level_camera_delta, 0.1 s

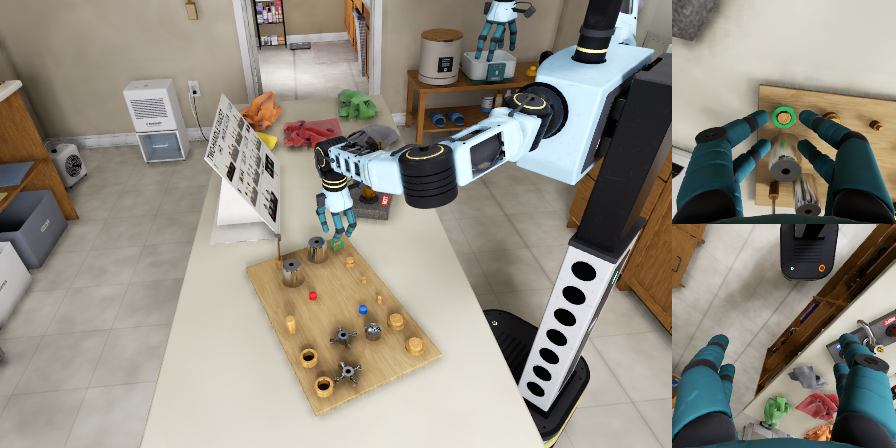R 451 398 1336, 0 100 0, -70 0 -71, 112, tips 19 -66 131, 19 66 131, -19 66 131, -19 -66 131. L -24 700 894, 0 100 0, 54 0 -84, 30, tips 19 23 131, 19 -23 131, -19 -23 131, -19 23 131. Base. Camera 767, -2 61 80, 100 4 0

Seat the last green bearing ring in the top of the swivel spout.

R500500500 L501524501500500500499i500500500m500500500r500500500 B500500500
